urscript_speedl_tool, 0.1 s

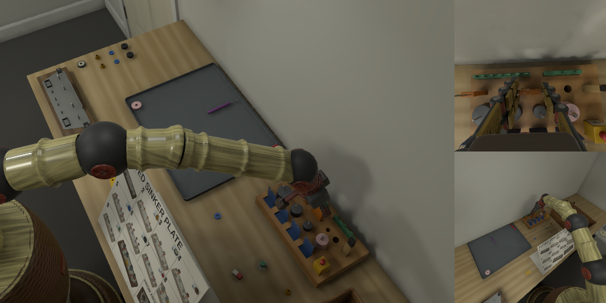R 243 1098 608, 33 93 18, 50 -1 -87, 41. Base. Camera 1196, -1 81 58, 100 1 0

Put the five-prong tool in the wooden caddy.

speedl(in_tool([0.000, 0.000, 0.000, 0.00, 0.00, 0.00]), a=5)
rq_move(147)
set_base([0.000, 0.000, 0.00])
